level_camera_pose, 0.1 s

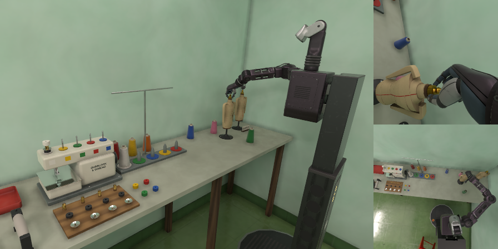R 337 308 1686, 11 91 40, -95 -1 30, 9, tips 11 26 104, 14 59 104, 6 36 54, -8 34 49, -18 34 44. Base. Camera 625, 1 30 95, 100 -5 0
R584577672511591540405499530009t500500500i500500500m500500500r500500500l500500500 B500500500

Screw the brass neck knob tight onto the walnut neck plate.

R584577672526591534423498564000t504513496i501493499m500501499r500501499l500501499
